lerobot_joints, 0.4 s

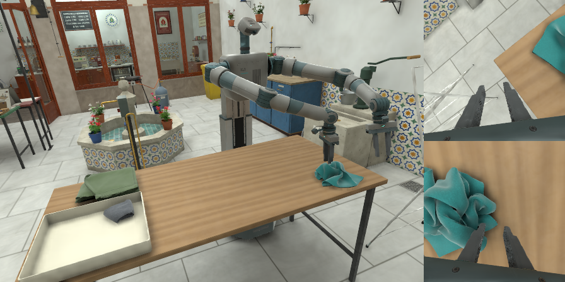R joints 75 -17 -105 43 -95 68 -9, 656 199 45, 7 5 -100, -95 31 -5, 40. L joints 78 39 -95 58 82 -61 -8, 807 406 105, 26 1 -97, -49 -86 -14, 40. Torso joints 786. Base. Camera 1595 -807 728, -87 30 -39, 35 93 -7
{"right_j1.pos": 75.1, "right_j2.pos": -16.8, "right_j3.pos": -105.3, "right_j4.pos": 43.4, "right_j5.pos": -94.8, "right_j6.pos": 67.6, "right_j7.pos": -8.8, "right_grip.pos": 31, "left_j1.pos": 78.3, "left_j2.pos": 38.6, "left_j3.pos": -94.5, "left_j4.pos": 57.9, "left_j5.pos": 81.8, "left_j6.pos": -61.1, "left_j7.pos": -8.1, "left_grip.pos": 31, "t1.pos": 786.0, "forward.pos": 0.0, "left.pos": 0.0, "turn_left.pos": 0.0}

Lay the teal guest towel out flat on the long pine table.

{"right_j1.pos": 72.9, "right_j2.pos": -17.7, "right_j3.pos": -105.6, "right_j4.pos": 39.7, "right_j5.pos": -95.2, "right_j6.pos": 65.8, "right_j7.pos": -10.5, "right_grip.pos": 31, "left_j1.pos": 78.3, "left_j2.pos": 38.6, "left_j3.pos": -94.5, "left_j4.pos": 57.9, "left_j5.pos": 81.8, "left_j6.pos": -61.1, "left_j7.pos": -8.1, "left_grip.pos": 31, "t1.pos": 786.0, "forward.pos": 0.0, "left.pos": 0.0, "turn_left.pos": 0.0}
